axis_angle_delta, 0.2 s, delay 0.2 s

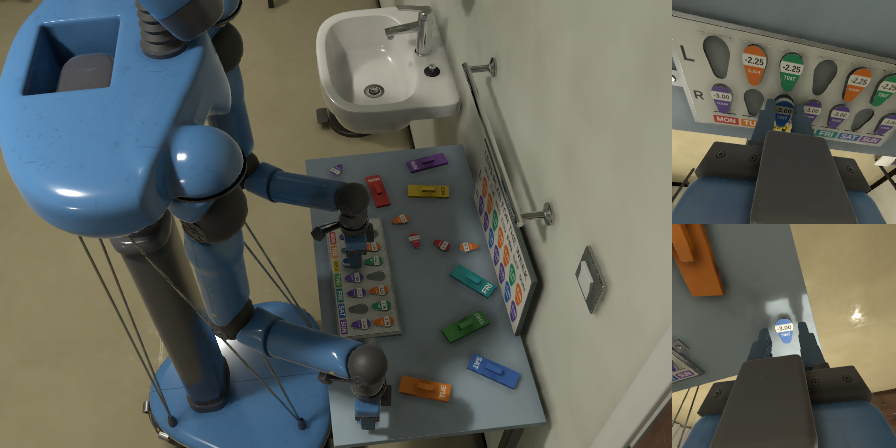R 317 -373 35, 0 0 -100, -18 -98 0, 40. L 335 34 33, 0 -1 -100, 0 -100 1, 27. Base. Camera 243 -975 1440, 3 62 -78, 99 -10 -4

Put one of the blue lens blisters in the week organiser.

right position: 0.0 0.0 -1.7; rotation: 0.08 0.20 -0.98 0.5; gripper: 2.3
left position: 0.0 0.1 -1.2; rotation: 0.49 -0.87 -0.03 0.4; gripper: 3.7
base: 0.0 0.0 0.0
